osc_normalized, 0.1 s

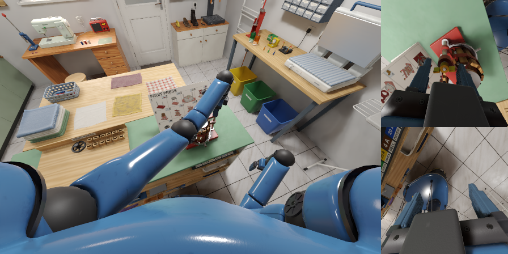R 300 -400 918, 0 0 -100, -34 -94 0, 94. L 610 -151 1088, 0 0 -100, -93 36 0, 53. Base. Camera 101 1 1672, 56 1 -83, 1 -100 0

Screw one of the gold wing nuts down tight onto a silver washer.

[0.000, 0.000, 0.000, 0.000, 0.000, 0.000, -1.00, -0.001, 0.000, 0.003, 0.000, 0.000, 0.339, -0.12, 0.000, 0.000, 0.000]
